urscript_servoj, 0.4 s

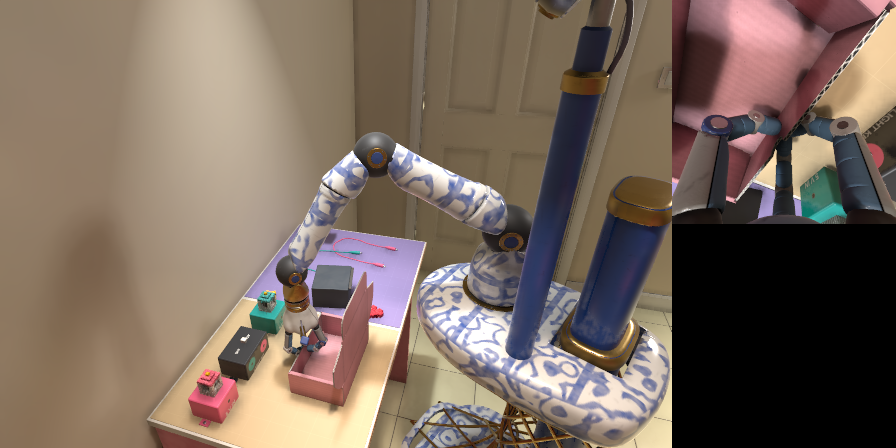R joints -32 54 18 96 -23 36 37, 391 339 37, -5 -2 -100, 90 42 -6, 3, tips 0 -12 133, 7 5 133, -8 5 132. Torso joints 573. Base. Camera -244 846 892, 61 -61 -51, -73 -69 -4
servoj([-0.5540, 0.9485, 0.3125, 1.6834, -0.3997, 0.6281, 0.6473])
rq_move(249)
set_thumb([0.000, -0.012, 0.133])
set_index([0.007, 0.005, 0.133])
set_middle([-0.008, 0.005, 0.132])
set_torso([0.573])
set_base([0.000, 0.000, 0.0000])

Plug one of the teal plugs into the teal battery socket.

servoj([-0.5561, 0.9440, 0.3103, 1.6970, -0.4008, 0.6185, 0.6519])
rq_move(255)
set_thumb([0.000, -0.005, 0.128])
set_index([-0.002, -0.001, 0.125])
set_middle([0.001, 0.000, 0.125])
